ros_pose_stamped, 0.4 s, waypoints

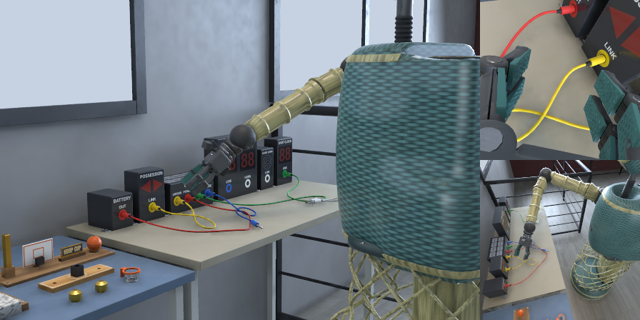R 743 139 128, 32 69 -65, 90 -43 0, 70. Base. Camera -849 1317 515, 74 -65 -15, -66 -75 0
pose: {position: {x: 0.7433, y: 0.1389, z: 0.1280}, orientation: {x: -0.767, y: -0.487, z: -0.354, w: 0.223}}
gripper: {position: 0.0700}
base: {forward: 0.0000, left: 0.0000, turn_left: 0.000}

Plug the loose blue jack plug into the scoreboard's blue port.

pose: {position: {x: 0.7349, y: 0.1301, z: 0.1303}, orientation: {x: -0.738, y: -0.537, z: -0.330, w: 0.242}}
base: {forward: 0.0001, left: 0.0000, turn_left: 0.000}
